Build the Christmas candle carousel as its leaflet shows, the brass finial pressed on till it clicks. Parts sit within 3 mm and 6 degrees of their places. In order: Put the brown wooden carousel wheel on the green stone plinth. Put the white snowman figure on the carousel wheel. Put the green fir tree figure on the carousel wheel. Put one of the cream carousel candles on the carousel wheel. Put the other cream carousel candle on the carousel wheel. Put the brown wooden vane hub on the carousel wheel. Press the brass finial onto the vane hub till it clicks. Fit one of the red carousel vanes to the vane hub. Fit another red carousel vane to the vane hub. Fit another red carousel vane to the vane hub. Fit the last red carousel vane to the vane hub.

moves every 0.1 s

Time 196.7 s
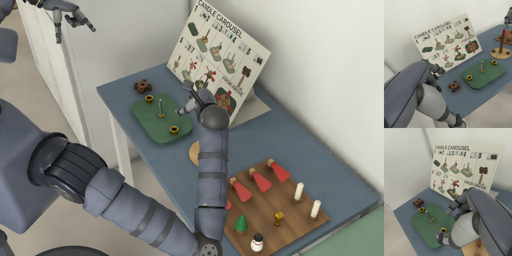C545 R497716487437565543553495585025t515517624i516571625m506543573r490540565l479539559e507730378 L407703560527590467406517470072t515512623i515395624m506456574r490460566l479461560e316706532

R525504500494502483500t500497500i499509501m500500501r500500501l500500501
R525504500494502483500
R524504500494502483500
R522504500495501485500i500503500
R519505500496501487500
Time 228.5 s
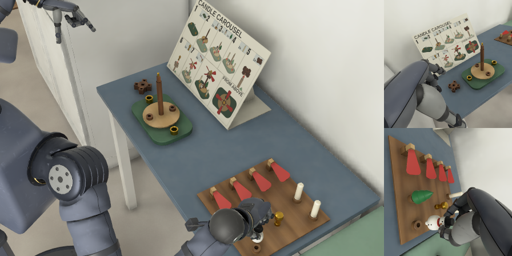C545 R542741402542591499525490596009t515528624i516560625m507544565r490541558l479540553e464744346 L407703560527590467406517470072t515512623i515395624m506456574r490460566l479461560e316706532

R482465527
R478474534
R481483539m500501499r500501499l500501499
R489489543
R495494547501500500500
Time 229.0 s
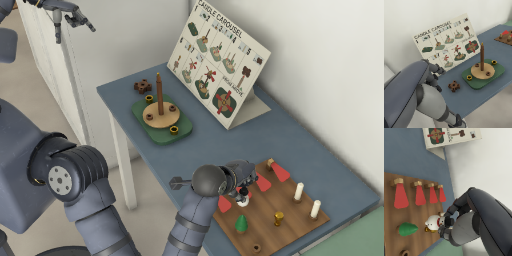C545 R534728419542591498525490596009t515528624i516560625m507545563r490542557l478541551e479737347 L407703560527590467406517470072t515512623i515395624m506456574r490460566l479461560e316706532

R496497551
R493499553
R489501554
R484503553
R480504551
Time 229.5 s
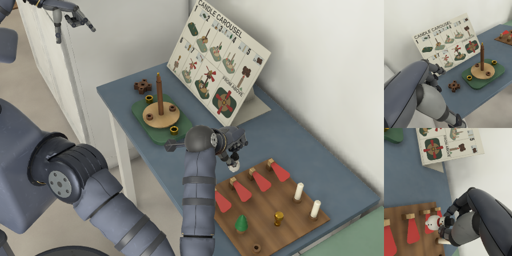C545 R529727450542591498525490596010t515528624i516560625m507545563r490542556l478542551e501722356 L407703560527590467406517470072t515512623i515395624m506456574r490460566l479461560e316706532

R481504539
R486503525
R489503517
R492503513501500500500e508498516
R490503515e503532527
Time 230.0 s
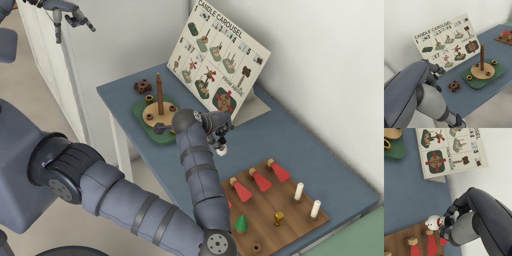C545 R523728463542591498525490596010t515528624i516560625m507545563r490542556l478542551e512705364 L407703560527590467406517470072t515512623i515395624m506456574r490460566l479461560e316706532

R486504520e502539535
R478505527e503533547
R468506534e503530558
R460506537
R457506534
